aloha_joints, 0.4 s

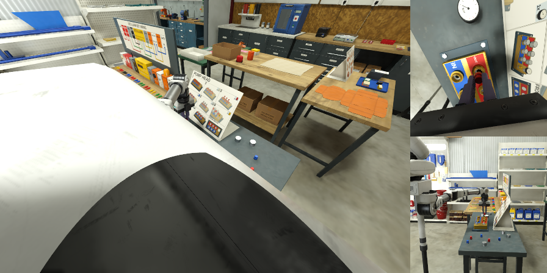R joints -84 95 95 44 82 89 130, 565 614 109, 1 1 -100, 100 0 1, 16. Torso joints 669. Base. Head 48 46. Camera 224 60 612, 47 52 -71, 75 -67 0
[-1.473, 1.662, 1.667, 0.777, 1.437, 1.556, 2.268, 0.14, 0.669, 0.000, 0.000, 0.000, 0.842, 0.797]

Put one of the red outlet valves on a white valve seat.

[-1.472, 1.642, 1.674, 0.774, 1.444, 1.538, 2.268, 0.09, 0.669, 0.000, 0.000, 0.000, 0.841, 0.797]
